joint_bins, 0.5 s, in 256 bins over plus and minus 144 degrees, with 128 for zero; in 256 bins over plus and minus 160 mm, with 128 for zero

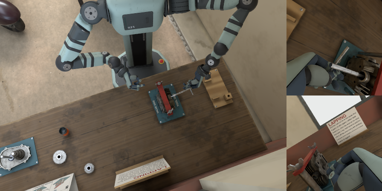R joints 50 45 57 131 -67 25 -70, 377 -15 101, 28 95 -17, 96 -29 -1, 0, tips 17 37 67, 15 40 104, 5 37 62, -8 34 55. L joints 139 67 14 125 17 -8 44, 428 198 119, 17 -95 -28, -34 -32 89, 0, tips 12 -52 97, 18 -35 102, 3 -24 94, -9 -37 47. Torso joints 771. Base. Camera 834 -45 1335, -31 2 -95, 13 99 -2

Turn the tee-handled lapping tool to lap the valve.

128 128 128 128 128 128 128 0 128 128 128 128 128 128 128 128 128 128 128 128 99 131 132 122 82 130 71 0 128 128 128 128 128 128 128 128 128 128 128 128 128 128 128 128
